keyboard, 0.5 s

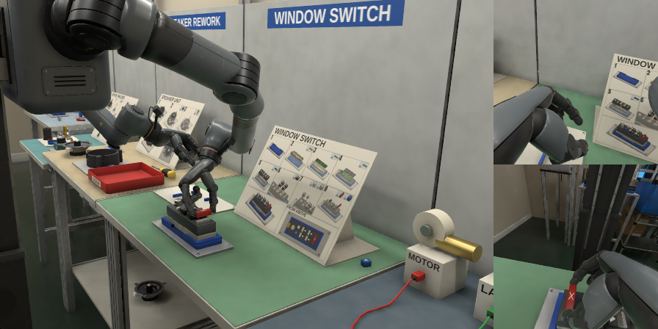R -109 423 1124, 26 88 -40, -90 7 -43, 23, tips 16 19 123, 26 72 125, 6 45 63, -13 42 57. L -150 349 1349, 63 71 -31, -44 0 -90, 12, tips 17 -27 123, 25 -66 125, 6 -44 75, -13 -41 66. Base. Camera 521, 0 26 97, 100 -2 0

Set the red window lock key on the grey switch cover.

R> d1 f12 x15 L> x1
